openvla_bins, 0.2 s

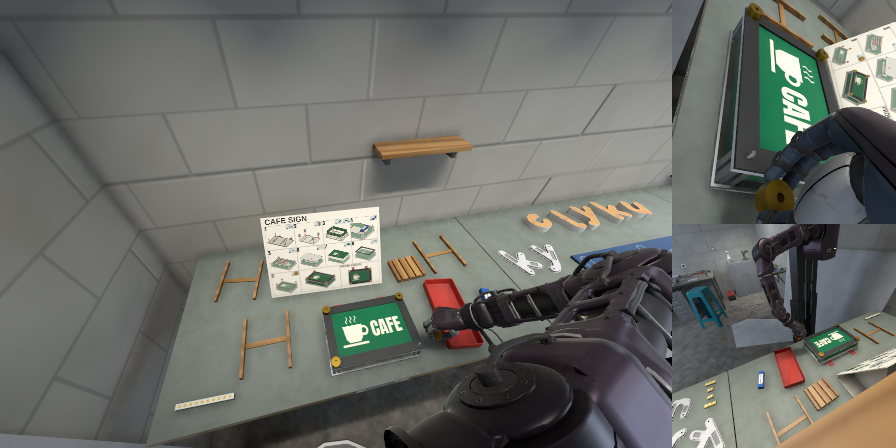R 289 317 669, 1 75 67, -95 -20 23, 18, tips 11 22 104, 20 51 105, 5 55 105, -9 36 47, -18 35 42. Base. Head -28 42. Camera 1608, 0 -74 -67

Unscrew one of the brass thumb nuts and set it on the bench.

129 129 130 130 153 150 10 128 126 129 128 129 128 128 128 128 128 128 128 128 128 128 128 128 128 128 128
